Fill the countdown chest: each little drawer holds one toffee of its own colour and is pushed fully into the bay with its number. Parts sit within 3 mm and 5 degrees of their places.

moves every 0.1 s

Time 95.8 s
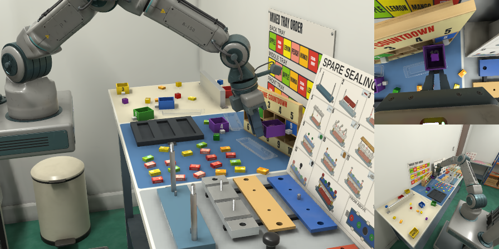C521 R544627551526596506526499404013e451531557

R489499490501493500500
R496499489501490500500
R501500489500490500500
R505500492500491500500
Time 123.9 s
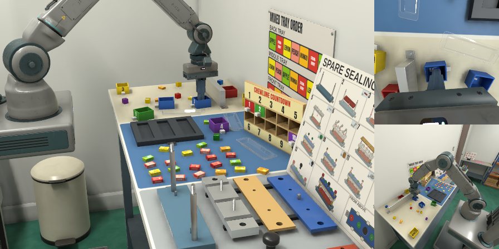C521 R508638659500600500406500466000e446523634

R503501498500499500500
R502501499
hold
hold
R499494499500495499500
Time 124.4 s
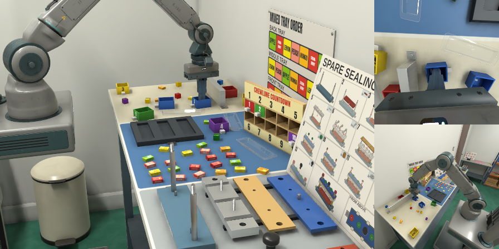C521 R509638659500600500406500465000e447523634

R498488499500489498500
R495487499500480496500
R492493498501472495500
R491497497500467494500
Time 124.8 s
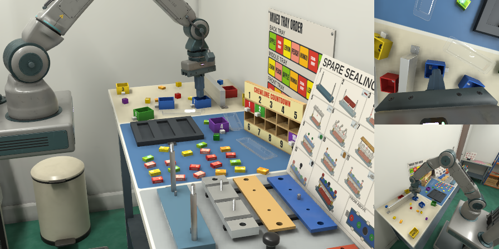C521 R508634658503600501416503446000e444518630

R491498497500466494529
R491498499499466493500
R491498498498466493532
R491498498497465493500
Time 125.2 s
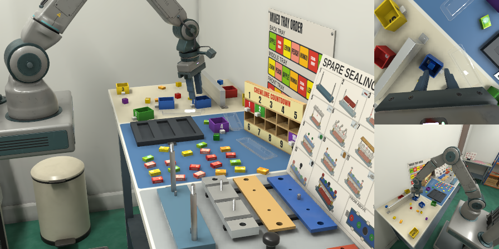C521 R504633657513599505457510410039e441513625

R491498497497465492508
R491499497496466492500
R491498497495467492507
R492499498495471493500
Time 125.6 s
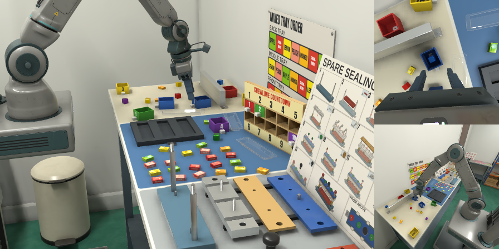C521 R500633656521597508506507400054e438510620

R493499498496475494500
R495499499497482495500
R497499499497488497500
R498500499498494499500
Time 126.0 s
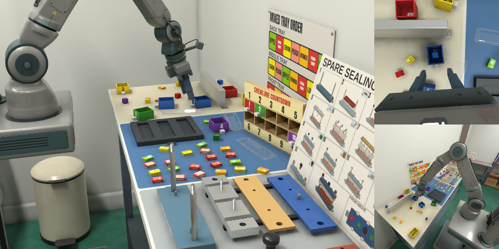C521 R498632655526596510534500406054e436508619

R499500500499498500503
hold
hold
hold
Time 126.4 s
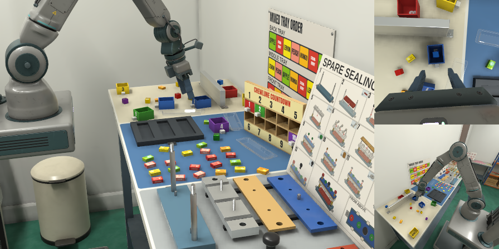C521 R498632655526596509535500406057e436508619

hold
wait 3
R503513500501500500468
R506525500
R506527501500500500500
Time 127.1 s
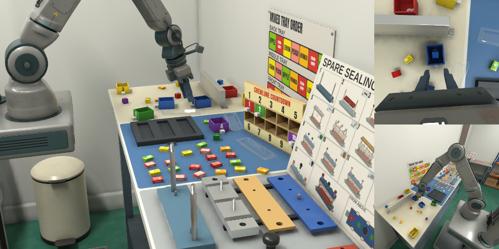C521 R498635655526596510535500406036e439511620

R504519502
R501510501
R501504499
hold
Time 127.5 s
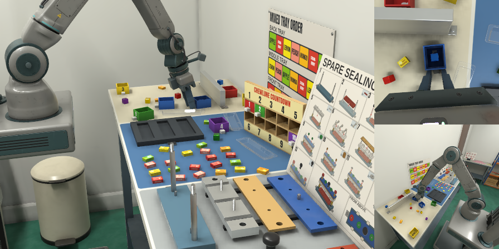C521 R500643656526596510535500406025e442514623

R500500500500500500495
hold
R500500500
hold
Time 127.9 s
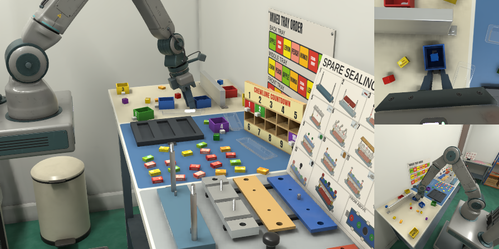C521 R500643656526596510535500406020e442514623

R500500500500500500497
R500500500
R500500500500500500496
hold
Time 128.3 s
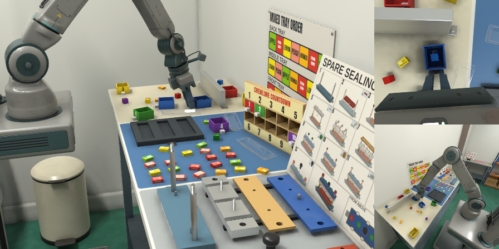C521 R500643656526596510535500406014e442514623

R500500500500500500493
hold
hold
hold
R500494500
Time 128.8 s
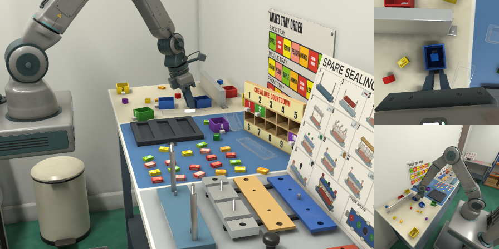C521 R500642656526596510535500406013e442514623

R500487500
R500479498
R502475494
R505475486
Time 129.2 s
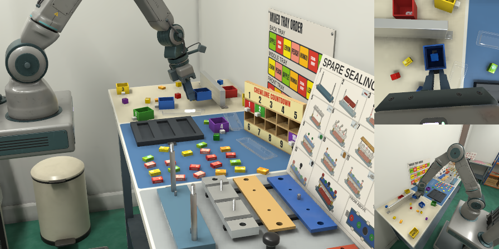C521 R501634654526596510535500406013e439510619

R507477477500499500500
R505480467
R501485459500499500500
R495491454
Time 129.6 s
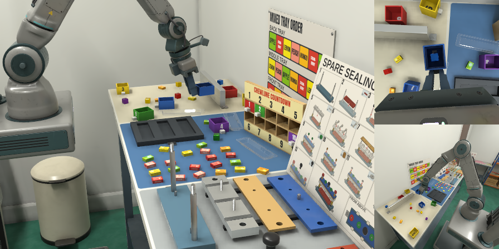C521 R502627642526596510536500407013e435505608

R493496452500499500500
R494499454500499500500
R499500458500499500500
R503500462500499500500
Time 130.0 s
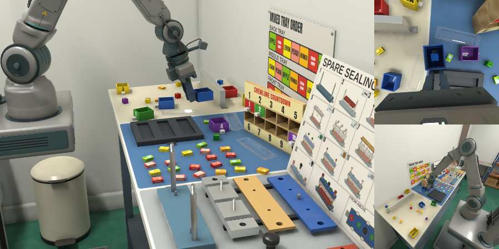C521 R501626622526596511538500407013e432503596

R507500464500499500500
R509500464500498500500
R510500465
R511500465500498500500e502506472
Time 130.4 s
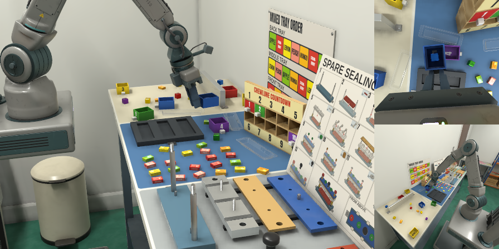C521 R505626607525596511540500408013e433504586

R512500466e503507473
R513500465500498500500
R512500465
R512500465500498500500
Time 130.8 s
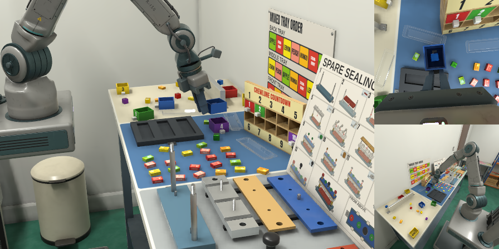C521 R510626593525596512542500409013e434507575

R512500465
R512500466500499500500
R512500467499499499500
R513499468499498499500
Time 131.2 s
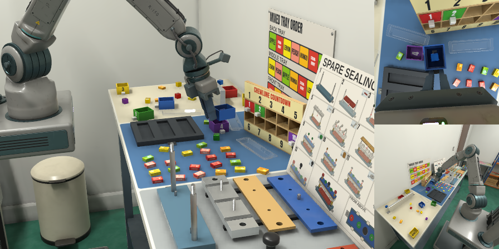C521 R516626579525596512544500410013e435511566

R514499470
R514499471500499500500
R515499472500499500500
R515499473500499500500
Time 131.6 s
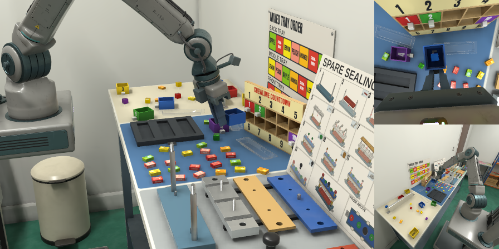C521 R522625567525596513546500411013e436516559

R516499474500499500500
R516498476
R516498478
R516498479
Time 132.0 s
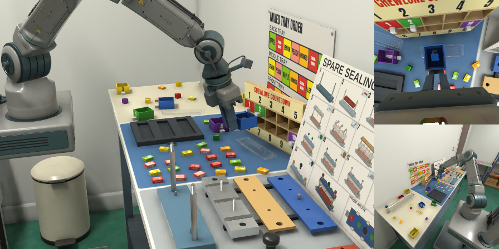C521 R528625559525596513547500412013e439521554

R517498480500499500500
R517498480
R516498481
R515498482
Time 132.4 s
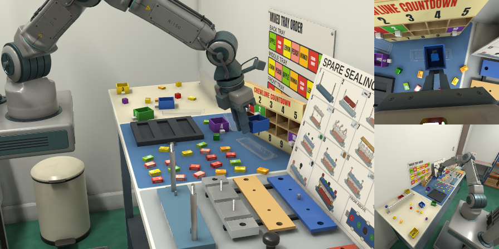C521 R536624550524596514548500412013e443527551

R515498484
R516499485
R516500488
R516502493500499499500
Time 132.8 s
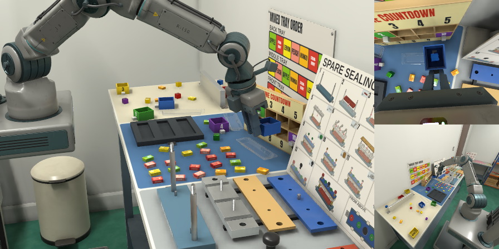C521 R542624544524596514548500412013e447533549

R516503498
R514504502
R510503503
hold
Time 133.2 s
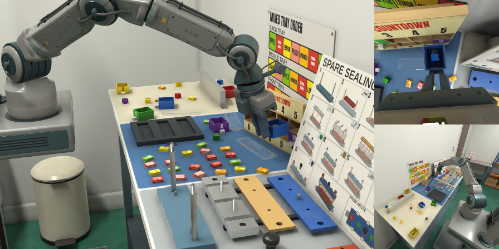C521 R547625545525596514548500413013e451538550

hold
R500500500
hold
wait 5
R505499494
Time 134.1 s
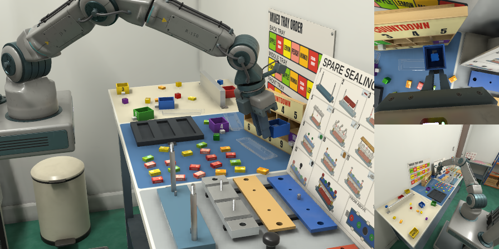C521 R548625545525596514548500413013e451538550

R510499489
R513500491500501500500
R512500497
R508500502
